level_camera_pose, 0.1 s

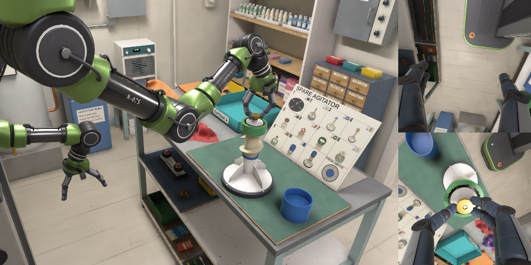R 210 484 973, -8 100 0, -100 -8 -5, 21, tips 0 -21 145, 12 18 146, -12 17 146. L -408 802 934, 9 99 5, -86 10 -50, 126, tips 0 75 145, 12 -74 147, -12 -74 147. Base. Camera 1645, 2 50 87, 100 -3 0
R552621493492600500400492495021t500500500i500500500m500500500 L398700484509599505414510450126t500500500i500500500m500500500 B500500500

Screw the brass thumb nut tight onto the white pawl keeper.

R553621493494600504419493558006t500504499i500495498m500498499
